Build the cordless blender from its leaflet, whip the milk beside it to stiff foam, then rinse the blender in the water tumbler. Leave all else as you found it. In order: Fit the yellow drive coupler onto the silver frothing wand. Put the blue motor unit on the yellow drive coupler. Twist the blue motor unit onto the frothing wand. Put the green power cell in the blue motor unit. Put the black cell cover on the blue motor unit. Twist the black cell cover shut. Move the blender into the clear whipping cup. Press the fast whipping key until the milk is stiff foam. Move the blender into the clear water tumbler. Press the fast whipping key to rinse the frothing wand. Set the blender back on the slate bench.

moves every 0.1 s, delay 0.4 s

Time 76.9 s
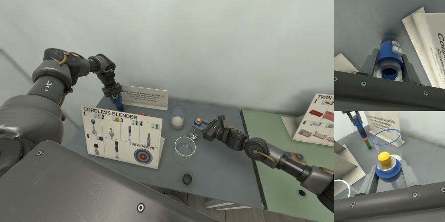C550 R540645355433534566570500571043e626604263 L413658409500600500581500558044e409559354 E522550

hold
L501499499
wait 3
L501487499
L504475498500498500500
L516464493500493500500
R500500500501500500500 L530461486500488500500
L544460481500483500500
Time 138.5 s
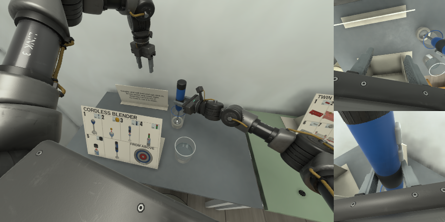C550 R515625379433535566570500571044e606593289 L473592402500600500583500445064e438511350 E522550

hold
hold
hold
R500499500
hold
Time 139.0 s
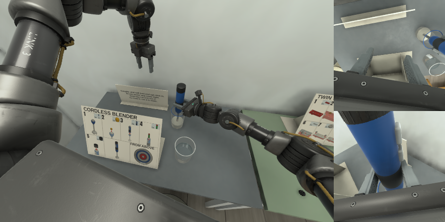C550 R515629380433534566570500571044e604595289 L473592402500600500583500445064e438511351 E522550

hold
hold
R500500500500500500522
hold
hold
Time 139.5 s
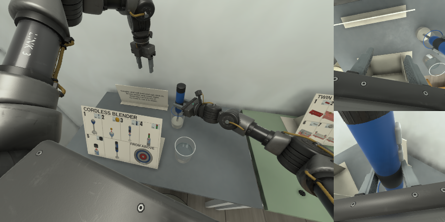C550 R515629380433534566570500571044e604595289 L473592402500600500583500445064e438511351 E522550

hold
hold
R500500499 L500500500
R500496499
R501487499
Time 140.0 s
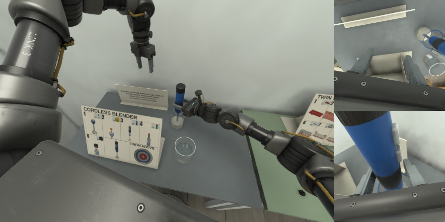C550 R515629380433535566570500571064e604595289 L473592402500600500583500445064e438511351 E522550

R501479500
R501476501
R500481500
R500489500
hold
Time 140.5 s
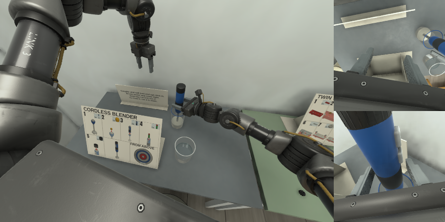C550 R515627379433535566570500571066e605594289 L473592402500600500583500445064e438511351 E522550

hold
R500500500500500500476
hold
hold
hold
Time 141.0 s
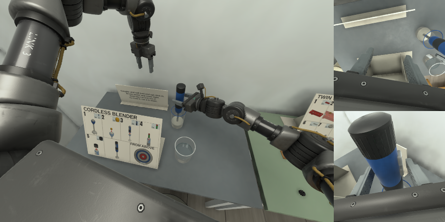C550 R515620380433535566570500571066e607590290 L473592402500600500583500445064e438511351 E522550

hold
hold
R501500500500500500495
hold
hold
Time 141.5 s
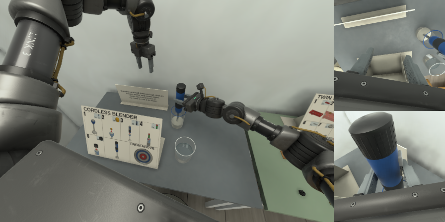C550 R515620380433535566570500571047e607590290 L473592402500600500583500445064e438511351 E522550

hold
hold
hold
hold
hold
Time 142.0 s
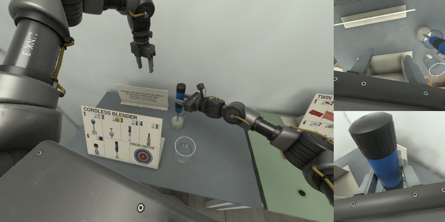C550 R515620380433535566570500571047e607590290 L473592402500600500583500445064e438511351 E522550

hold
hold
hold
hold
hold
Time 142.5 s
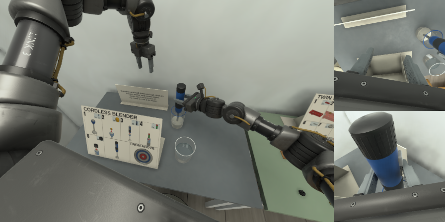C550 R515620380433534566570500571047e607590290 L473592402500600500583500445064e438511351 E522550

hold
hold
hold
hold
hold
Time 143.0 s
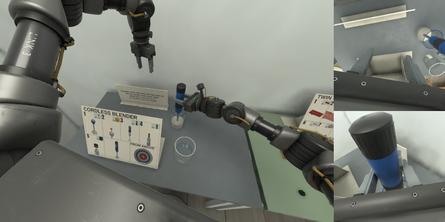C550 R515620380433534566570500571047e607590290 L473592402500600500583500445064e438511351 E522550

hold
hold
hold
hold
hold
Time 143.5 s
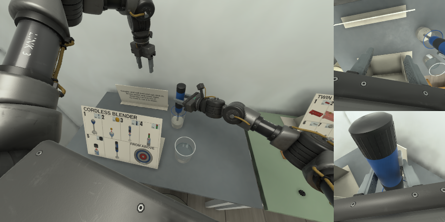C550 R515620380433534566570500571047e607590290 L473592402500600500583500445064e438511351 E522550

hold
hold
hold
hold
hold
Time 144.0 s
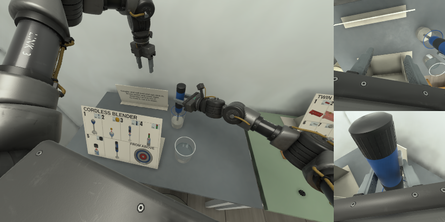C550 R515620380433534566570500571047e607590290 L473592402500600500583500445064e438511351 E522550

hold
hold
hold
hold
hold
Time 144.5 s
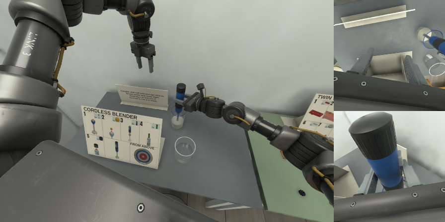C550 R515620380433534566570500571047e607590290 L473592402500600500583500445064e438511351 E522550

hold
hold
hold
hold
hold
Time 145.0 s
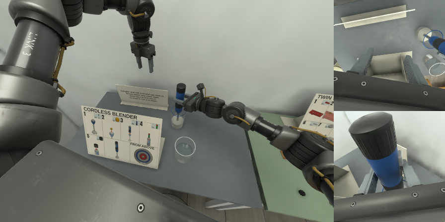C550 R515620380433534566570500571047e607590290 L473592402500600500583500445064e438511351 E522550

hold
hold
hold
hold
hold
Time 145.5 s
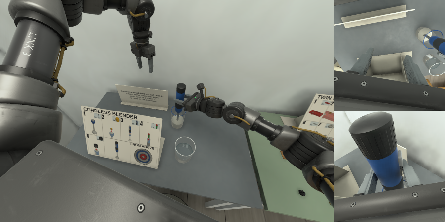C550 R515620380433535566570500571047e607590290 L473592402500600500583500445064e438511351 E522550

hold
hold
hold
hold
hold
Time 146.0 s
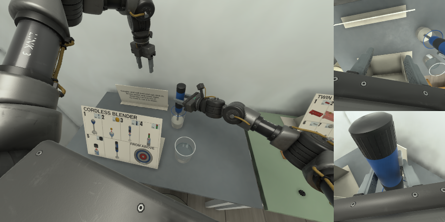C550 R515620380433535566570500571047e607590290 L473592402500600500583500445064e438511351 E522550

hold
hold
hold
hold
hold
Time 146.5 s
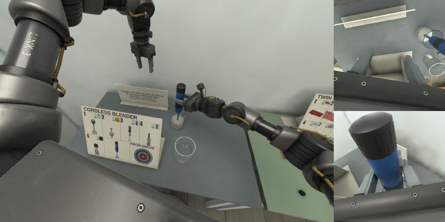C550 R515620380433535566570500571047e607590290 L473592402500600500583500445064e438511351 E522550

hold
hold
hold
hold
hold
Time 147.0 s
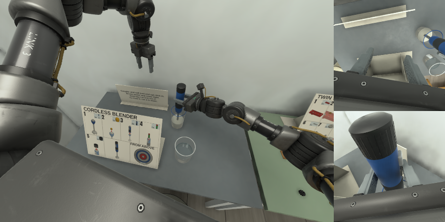C550 R515620380433535566570500571047e607590290 L473592402500600500583500445064e438511351 E522550

hold
hold
hold
hold
hold
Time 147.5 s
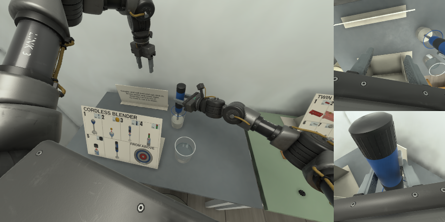C550 R515620380433535566570500571047e607590290 L473592402500600500583500445064e438511351 E522550

hold
hold
hold
hold
hold
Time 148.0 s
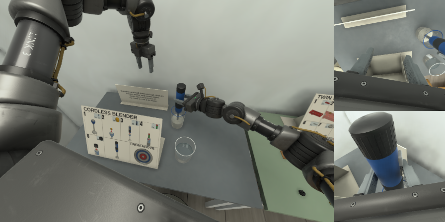C550 R515620380433535566570500571047e607590290 L473592402500600500583500445064e438511351 E522550

hold
hold
hold
hold
hold
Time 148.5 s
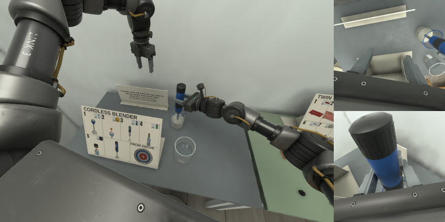C550 R515620380433535566570500571047e607590290 L473592402500600500583500445064e438511351 E522550

hold
hold
hold
hold
hold
